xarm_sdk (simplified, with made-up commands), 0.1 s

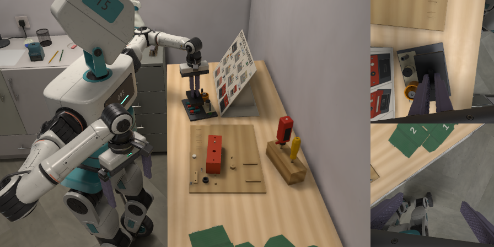R 330 -310 301, 0 0 -100, -36 -93 0, 128. L 269 457 107, 1 0 -100, -84 -54 -1, 11. Base. Camera 721 -875 1094, -27 72 -64, 94 34 -3
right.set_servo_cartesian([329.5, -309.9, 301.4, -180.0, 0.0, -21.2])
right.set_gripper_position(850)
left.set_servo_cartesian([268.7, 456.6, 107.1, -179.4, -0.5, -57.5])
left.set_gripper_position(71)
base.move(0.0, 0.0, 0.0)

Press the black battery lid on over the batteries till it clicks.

right.set_servo_cartesian([329.8, -310.1, 301.3, -180.0, -0.1, -21.2])
left.set_servo_cartesian([255.4, 463.3, 81.3, -179.7, -0.1, -55.9])
left.set_gripper_position(0)
base.move(0.0, 0.1, 0.0)
